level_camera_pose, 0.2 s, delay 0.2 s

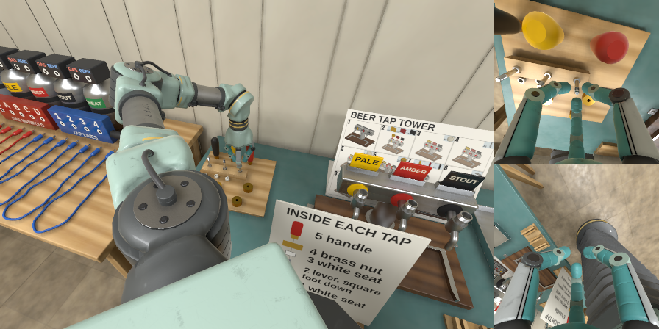R 444 294 -173, 0 100 0, -97 0 -26, 24, tips 0 -20 147, 17 10 147, -17 10 146. L -27 576 611, 0 100 0, 88 0 47, 21, tips 0 18 147, 17 -10 147, -16 -9 147. Base. Head 67 44. Camera 665, 0 70 72, 100 0 0
R611574207500600500403500474024t500500500i500500500m500500500 L493644403500600500588500547021t500500500i500500500m500500500 B500500500 E500500

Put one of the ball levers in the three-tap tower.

R611574207500600500403500474023i499500500 L493648403500600500588500547007t500492500i494503500m507504500 E499500
